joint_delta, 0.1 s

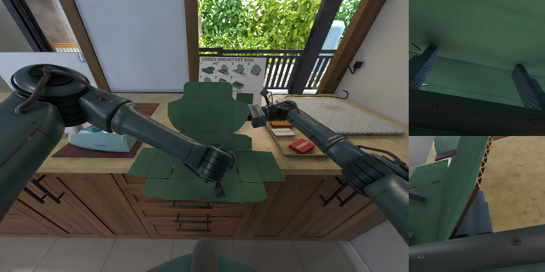R joints 70 32 -58 53 -43 72 -79, 621 -116 988, 9 97 -25, 100 -9 0, 0. L joints 107 7 -114 114 -132 78 -65, 472 -30 918, 76 -5 -65, 7 100 0, 100. Torso joints 324. Base. Head 0 36. Camera 116 0 1268, 81 0 -59, 0 -100 0

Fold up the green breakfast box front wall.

R517525491556499560522500 L492498494495507493495500 B500500500
